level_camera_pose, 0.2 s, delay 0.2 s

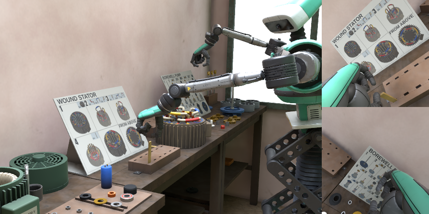R 224 185 2186, 11 99 -6, -88 12 46, 12, tips 18 28 107, 17 67 107, 7 43 74, -10 40 65, -22 39 59. L -42 369 1371, -11 99 4, 88 11 -45, 8, tips 17 -31 107, 18 -63 108, 6 -43 74, -10 -40 66, -21 -40 59. Base. Camera 1250, 0 18 98, 100 -1 0
R556546796511599494412512546012t500500500i500500500m500500500r500500500l500500500 L490592593489599504588511455008t500500500i500500500m500500500r500500500l500500500 B500500500

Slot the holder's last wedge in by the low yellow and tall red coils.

L490598592489599504588511455006t500498500i500502500r500500499l500500499
